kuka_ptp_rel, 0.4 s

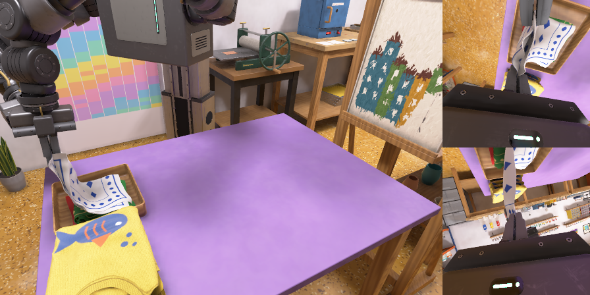R joints 64 31 -78 105 -30 -6 72, 534 33 1011, 21 87 -44, -96 26 6, 2. L joints 109 7 -127 90 -57 10 -130, 584 114 986, 14 5 -99, -84 54 -10, 3. Torso joints 790. Base. Camera 864 685 1335, -76 -40 -52, -47 88 0

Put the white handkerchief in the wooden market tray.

R: PTP_REL {A1 -2.52, A2 -0.15, A3 0.02, A4 -4.07, A5 1.80, A6 3.43, A7 -2.15}
R: GRIP(0.0)
L: PTP_REL {A1 -2.96, A2 -3.04, A3 -1.67, A4 -6.31, A5 -0.19, A6 2.48, A7 -2.58}
L: GRIP(0.2)
